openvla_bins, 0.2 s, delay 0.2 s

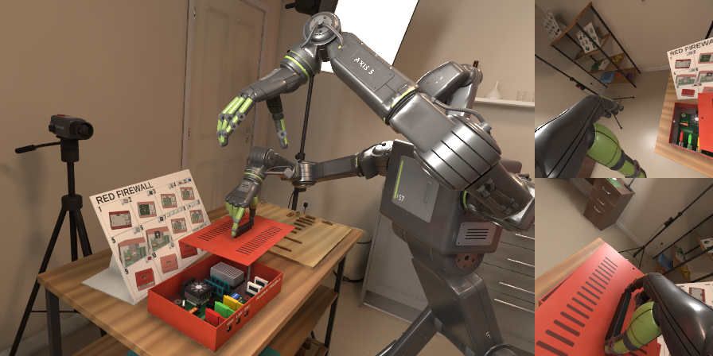R -72 145 964, -11 96 25, -45 18 -87, 59, tips 15 -4 124, 15 96 126, 6 45 63, -10 42 56, -22 42 50. L -24 -71 619, -11 96 25, 97 4 25, 96, tips 15 12 123, 21 -106 124, 4 -106 125, -13 -107 122, -28 -104 102. Base. Camera 568, 11 -96 -25

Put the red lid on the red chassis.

116 150 103 128 133 130 117 128 128 128 128 128 128 128 128 128 128 128 128 128 128 128 128 128 128 128 128 128 255 128 128 128 128 128 128 128 128 128 128 128 128 128 128 128 128 128 128
